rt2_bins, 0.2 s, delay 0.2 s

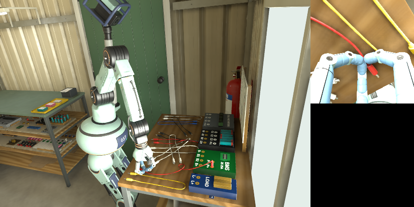R 339 -274 1, 0 0 -100, -97 -24 0, 1, tips 0 -6 134, 11 6 134, -6 3 134. Base. Camera 714 -1020 711, -33 86 -39, 94 32 -9

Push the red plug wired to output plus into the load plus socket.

0 128 128 132 128 128 128 255 128 129 127 127 127 127 129 128 127 128 128 128
